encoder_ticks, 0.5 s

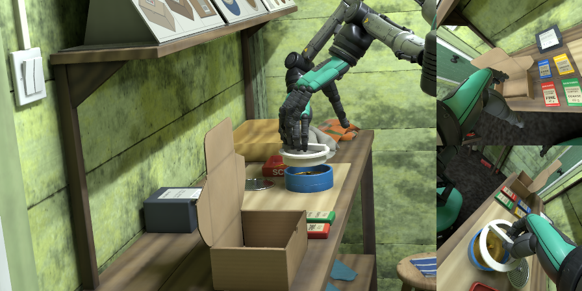R joints -17 131 -29 95 14 55 55, 389 -448 117, 2 3 -100, 38 93 3, 5, tips 17 37 123, 20 59 126, 4 56 125, -12 53 121, -28 55 110. L joints 98 20 -80 111 57 -98 85, 459 -45 248, 0 0 -100, -100 0 0, 96, tips 15 12 123, 21 -106 124, 4 -106 125, -13 -107 122, -28 -104 102. Torso joints 242. Camera 814 1314 532, -11 -97 -21, -99 14 -8
1856,3542,1720,3129,2204,2669,2675,5,17,37,123,20,59,126,4,56,125,-12,53,121,-28,55,110,3164,2277,1136,3307,2696,935,3017,96,15,12,123,21,-106,124,4,-106,125,-13,-107,122,-28,-104,102,242

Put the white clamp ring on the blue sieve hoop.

1835,3539,1731,3110,2175,2707,2642,0,17,71,105,20,35,115,5,47,120,-12,49,120,-28,55,110,3163,2277,1135,3307,2695,935,3017,96,15,12,123,21,-106,124,4,-106,125,-13,-107,122,-28,-104,102,242
